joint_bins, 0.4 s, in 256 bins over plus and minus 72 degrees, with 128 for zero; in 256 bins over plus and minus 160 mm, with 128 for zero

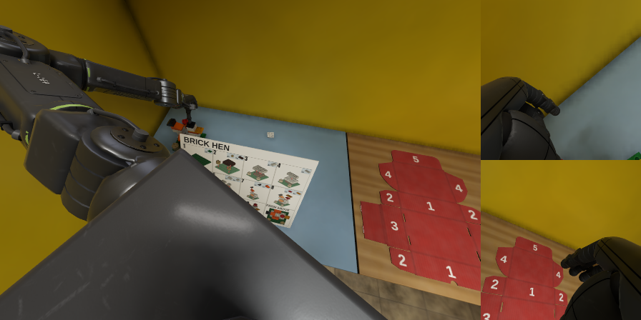R joints -3 115 17 120 -85 58 -140, 462 -331 1290, 0 0 -100, 100 0 0, 81, tips 13 -10 103, 18 89 104, 3 90 105, -11 90 102, -24 88 86. L joints 37 100 -78 108 33 -29 82, 369 541 980, 0 0 -100, -88 -48 1, 52, tips 13 5 105, 12 -82 105, 5 -37 62, -8 -34 53, -18 -33 49. Torso joints 867. Base. Head 40 61. Camera 103 44 1519, 36 31 -88, 65 -76 0

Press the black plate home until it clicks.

127 129 129 128 128 127 128 255 128 128 128 128 128 128 128 128 128 128 128 128 128 128 128 128 124 126 124 123 130 133 167 128 128 128 128 128 128 128 128 128 128 128 129 128 128 128 128 128 128 128 128 128
